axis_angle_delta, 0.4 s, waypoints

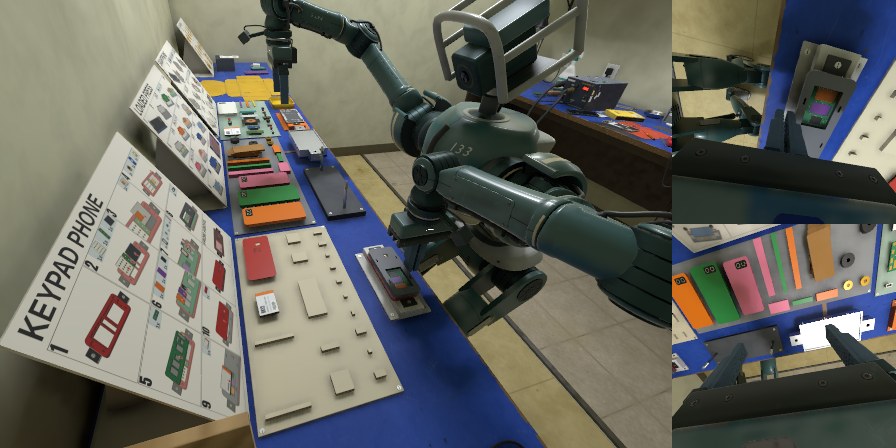R 433 -348 230, 0 0 -100, 0 -100 0, 110. L 268 188 33, 0 0 -100, 100 2 0, 3. Base. Camera 580 596 480, -27 -76 -59, -95 30 5

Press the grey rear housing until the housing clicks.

right position: 0.0 0.0 0.0
left position: 0.4 0.0 0.0; rotation: -0.02 -0.01 -1.00 0.5; gripper: 0.7
